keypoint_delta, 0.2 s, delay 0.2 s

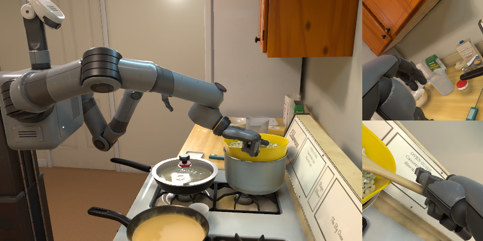R 210 400 900, 26 95 -17, 93 -30 -21, 0, tips 66 95 79, 25 44 57, 6 43 53, -14 41 47. L -23 303 1331, 42 88 23, -76 48 -43, 65, tips 17 -6 124, 27 -87 124, 6 -88 125, -13 -40 67. Base. Camera 1507, -1 28 96, 100 3 0

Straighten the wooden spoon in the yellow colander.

R499498501501500499501500499t500500499i500500508m500499510r500497510 L500500500503498502496502498t500500500i500500501m500501500r500500500
